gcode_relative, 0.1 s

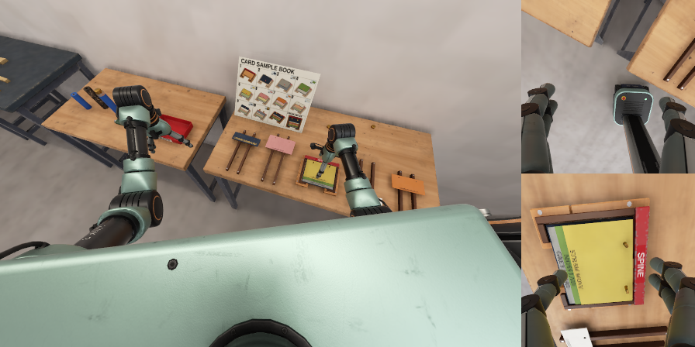R 480 -342 933, 2 -1 -100, 89 -45 2, 104, tips 0 -61 146, 12 60 147, -12 60 147. L 565 305 1072, 0 0 -100, 0 -100 0, 126, tips 0 75 145, 12 -74 147, -12 -74 147. Base. Camera 115 -8 1660, 44 -5 -90, -12 -99 0

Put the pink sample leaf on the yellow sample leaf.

T1 G91 G1 X13.1 Y6.4 Z-0.4 A0.0 B0.0 C-1.2 S101.6
T2 G91 G1 X0.3 Y0.2 Z-0.2
